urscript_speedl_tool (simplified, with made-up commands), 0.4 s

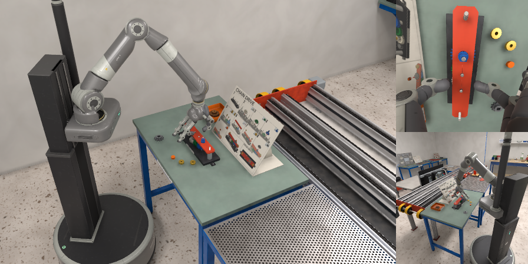R 1 1253 1661, 0 100 0, -89 0 -47, 48, tips 0 -37 158, 30 124 157, 0 35 160, -30 124 157. Base. Camera 1352, 0 60 80, 100 0 0

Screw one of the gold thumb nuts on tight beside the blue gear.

speedl(in_tool([0.000, 0.000, 0.000, 0.00, 0.00, 0.00]), a=5)
rq_move(10)
set_thumb([0.000, -0.125, 0.047])
set_index([0.000, 0.000, 0.000])
set_middle([0.000, 0.138, 0.044])
set_ring([0.000, 0.000, 0.000])
set_base([0.000, 0.000, 0.000])
